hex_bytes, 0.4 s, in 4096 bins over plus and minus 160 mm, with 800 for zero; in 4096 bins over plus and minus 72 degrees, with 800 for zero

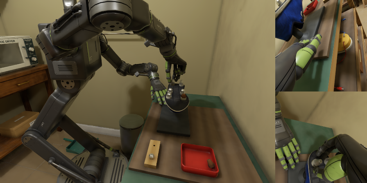R 164 224 694, 0 100 0, 75 0 66, 26, tips 14 26 125, 24 67 126, 6 67 125, -10 40 66, -22 39 60. L 106 403 805, 5 99 -15, -26 16 95, 28, tips 56 -104 74, 26 -140 101, 4 -153 102, -18 -145 97, -40 -123 85. Base. Camera 400, -1 38 93, 100 2 0

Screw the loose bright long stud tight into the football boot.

7F18037FC8027FD4BBBB4800800800800800800800800800800800800800800800800800800800800800DDB800800800800800800800800800800800800800800800800800800
